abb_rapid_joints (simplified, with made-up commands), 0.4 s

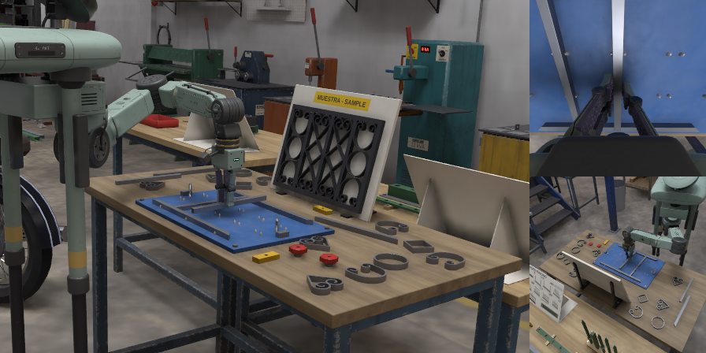R joints -21 108 81 126 -107 -87 -91, 502 -268 894, 4 0 -100, -25 -97 -1, 14. Torso joints 618. Base. Camera -837 -1444 1359, 77 60 -22, 62 -78 4
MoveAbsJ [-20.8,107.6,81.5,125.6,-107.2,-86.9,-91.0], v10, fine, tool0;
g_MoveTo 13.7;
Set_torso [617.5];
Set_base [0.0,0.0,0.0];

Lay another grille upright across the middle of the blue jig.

MoveAbsJ [-21.1,107.1,82.1,126.7,-105.9,-86.0,-91.7], v30, fine, tool0;
g_MoveTo 0.0;
Set_base [0.0,0.1,0.0];
